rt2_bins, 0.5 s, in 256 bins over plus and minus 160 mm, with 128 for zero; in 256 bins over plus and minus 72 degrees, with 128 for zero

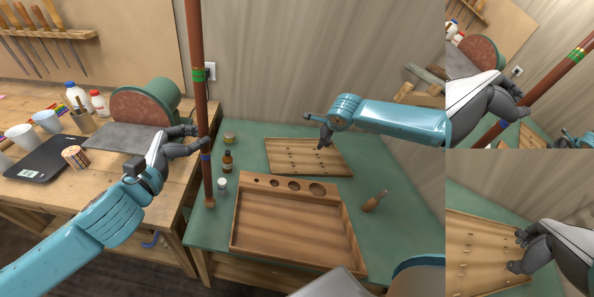R 466 -570 122, -1 0 -100, 51 -86 0, 43, tips 15 18 124, 21 75 125, 4 76 125. L 448 -102 315, 14 -99 -9, -99 -14 0, 18, tips 16 -29 124, 20 -61 125, 3 -62 125. Base. Head -22 44. Camera 141 -31 574, 67 -27 -69, -38 -93 0

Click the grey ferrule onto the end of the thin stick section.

0 128 128 109 128 128 128 143 128 128 128 128 128 128 128 128 128 128 128 127 128 128 128 247 128 128 128 128 128 128 128 128 128 128 128 128 128 128
